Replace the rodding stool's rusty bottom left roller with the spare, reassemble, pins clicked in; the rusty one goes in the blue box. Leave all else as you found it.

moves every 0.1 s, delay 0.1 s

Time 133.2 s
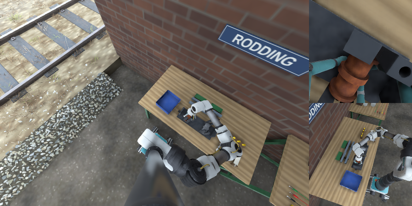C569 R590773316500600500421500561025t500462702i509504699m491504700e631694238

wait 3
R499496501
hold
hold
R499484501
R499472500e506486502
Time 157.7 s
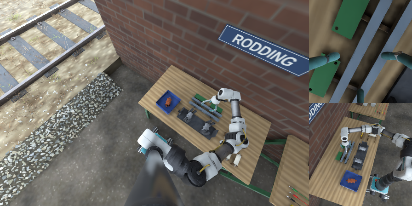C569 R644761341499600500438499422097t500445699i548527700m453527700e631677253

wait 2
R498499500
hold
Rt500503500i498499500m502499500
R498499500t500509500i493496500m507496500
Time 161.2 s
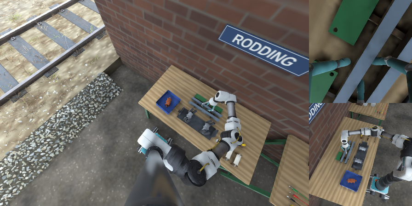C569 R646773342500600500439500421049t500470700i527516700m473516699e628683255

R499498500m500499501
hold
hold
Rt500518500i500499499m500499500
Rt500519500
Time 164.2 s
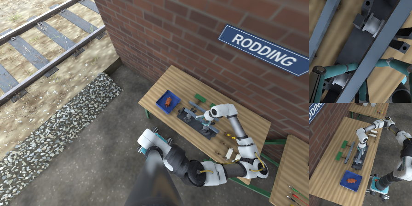C569 R611745298500600501439501421041t500489702i527522700m473521701e641673215

R493504492
hold
hold
hold
R498509500499499500500e500500499
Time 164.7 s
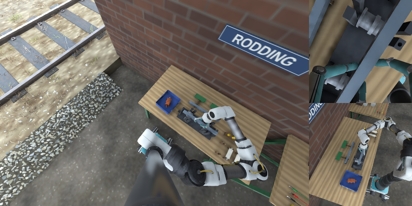C569 R610747296500600500439500421041t500489702i527522700m473521700e641673213

R497519500
R497526500
R498524500
R498518500
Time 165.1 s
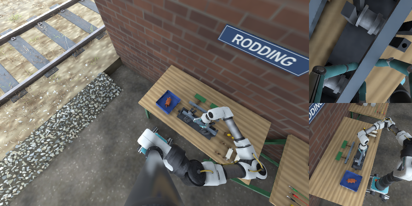C569 R609754296500600499440499420041t500489702i527522700m473521701e641676214

R499511500
R498505500
hold
hold
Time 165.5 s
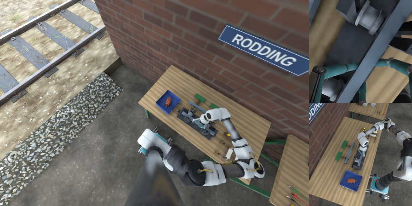C569 R610759296500600499439499420041t500489702i527522700m473521700e640677214

hold
hold
R499499500t500511496i499493499m501493499
Rt500504499i500498500m500497500
Rt500499500i501500500m499500500
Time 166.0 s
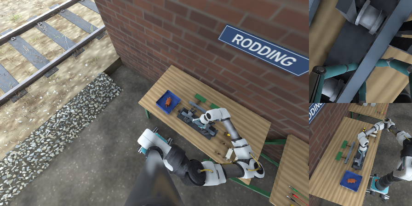C569 R610759296500600500439499420041t500489702i527522700m473521700e640677214

Rt500499500i502500500m499500500
Rt500498500i502500500m498500500
Rt500498500i503501500m497501500
Rt500494499i506502500m494502500
Rt500486498i512502500m489502499
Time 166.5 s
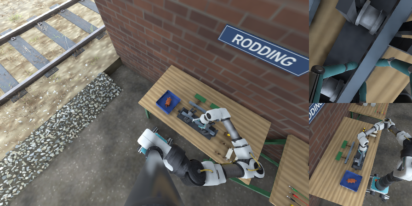C569 R610759296500600499439499420047t500485702i529524700m470523701e641677214

Rt500482498i510501500m492500499
Rt500487499i505499500m497498499
R498498499i499497500m502497500
R497496498i497497500m503497500
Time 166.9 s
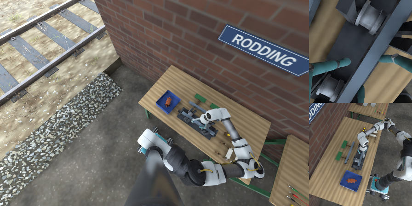C569 R610759296500600499439499420069t500467700i539524700m462523700e641677214

R496492496i496497500
R496483497
R497473498i497498500m502499500
R499462501i497498500m503498500
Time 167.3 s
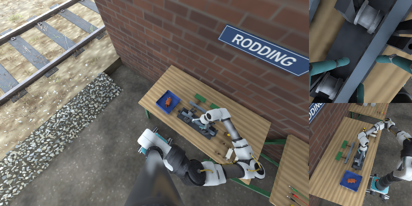C569 R609756296500600500440499420064t500467700i535521700m465521700e641676213

R502458504i497497500m504498500
R512473517i496497500m504497500
R523494531i496497500m504498500
R531513542500500500500i496498500m504498500
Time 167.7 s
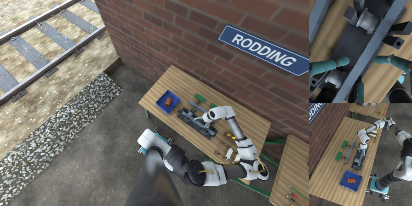C569 R612745299500600500439500420058t500467700i532518700m469518700e642673217

R534522547
R535525547
R534525546t500501500
R533524544501501499500e492507535
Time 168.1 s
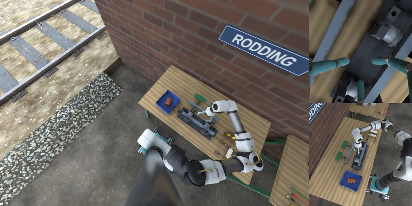C569 R623752314499600499439499420053t500467700i529517700m472517700e640676229

R531523541
R526518535
R519514526
R511508515
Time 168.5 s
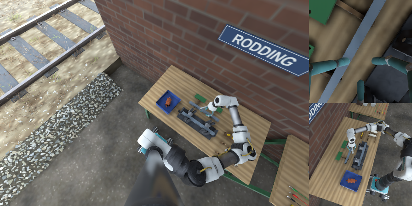C569 R633759327499600499439499421052t500468700i529517700m472517700e636678239

hold
hold
hold
R498498500
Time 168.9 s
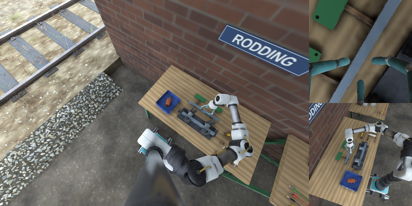C569 R636761329500600500439500421052t500468700i529517700m472517700e636678241

hold
hold
R499508500t500501500i499499500m501499500
R499518501t500506498i493496498m507496498
R498527500t500501500i498499500m501499500
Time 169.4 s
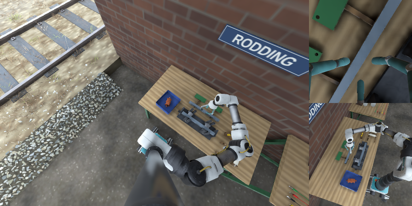C569 R636762329500600500439500421051t500468700i528516700m472516700e636679241

R498528501
R499523501
R500516502
R501508502
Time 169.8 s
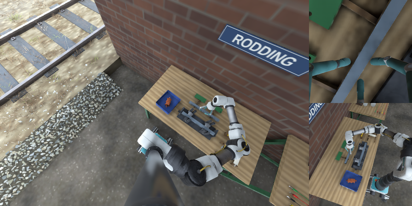C569 R636771330500600500439499421048t500469700i526515700m473515700e634683242

hold
R499500500
hold
hold
